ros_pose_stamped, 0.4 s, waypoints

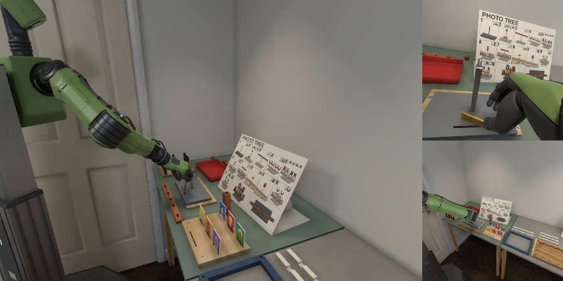R 345 -464 103, 33 11 -94, 39 -92 3, 20, tips 15 29 124, 23 64 125, 6 64 125, -10 40 66. Base. Camera -453 -1003 558, 86 42 -28, 43 -90 -3
pose: {position: {x: 0.3452, y: -0.4637, z: 0.1027}, orientation: {x: -0.964, y: -0.200, z: -0.174, w: 0.021}}
gripper: {position: 0.0203}
thumb: {thumb_x: 0.0148, thumb_y: 0.0291, thumb_z: 0.1242}
index: {index_x: 0.0234, index_y: 0.0643, index_z: 0.1252}
middle: {middle_x: 0.0062, middle_y: 0.0644, middle_z: 0.1249}
ring: {ring_x: -0.0099, ring_y: 0.0403, ring_z: 0.0661}
base: {forward: 0.0000, left: 0.0000, turn_left: 0.000}

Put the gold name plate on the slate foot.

pose: {position: {x: 0.3455, y: -0.4641, z: 0.0553}, orientation: {x: -0.963, y: -0.203, z: -0.172, w: 0.035}}
gripper: {position: 0.0206}
thumb: {thumb_x: 0.0149, thumb_y: 0.0289, thumb_z: 0.1243}
index: {index_x: 0.0234, index_y: 0.0649, index_z: 0.1255}
middle: {middle_x: 0.0062, middle_y: 0.0645, middle_z: 0.1248}
ring: {ring_x: -0.0099, ring_y: 0.0404, ring_z: 0.0661}
